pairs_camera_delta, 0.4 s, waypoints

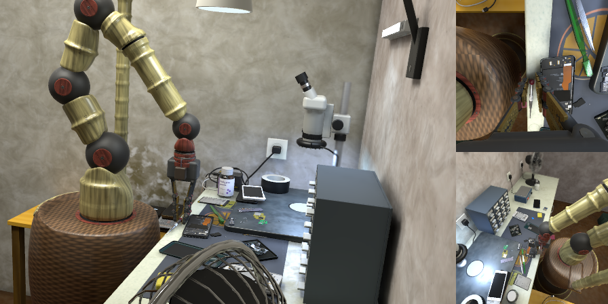R -145 196 1374, -8 97 22, 98 11 -13, 17. Camera 519, 8 -97 -22

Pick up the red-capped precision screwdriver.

position x=-1 y=+2 z=+0
